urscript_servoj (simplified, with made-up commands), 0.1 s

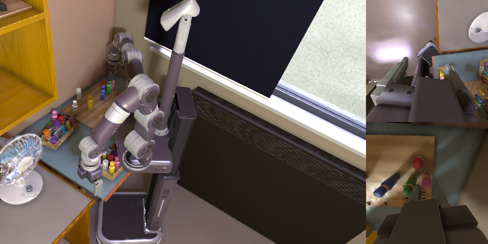R joints 75 56 22 62 0 39 -52, 191 -669 119, 0 -1 -100, -38 -92 1, 35. L joints 37 -9 16 131 0 42 -2, 251 331 355, 1 1 -100, 59 -81 0, 94. Torso joints 839. Base. Camera 191 1021 1426, -24 -69 -69, -97 12 21
right: servoj([1.3028, 0.9790, 0.3897, 1.0763, -0.0061, 0.6885, -0.9062])
right: rq_move(160)
left: servoj([0.6508, -0.1642, 0.2756, 2.2830, 0.0077, 0.7333, -0.0296])
left: rq_move(0)
set_torso([0.839])
set_base([0.000, 0.000, 0.0000])

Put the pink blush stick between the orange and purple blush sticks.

right: servoj([1.3040, 0.9870, 0.3907, 1.0720, -0.0059, 0.6841, -0.9076])
set_base([0.000, 0.000, -0.0001])
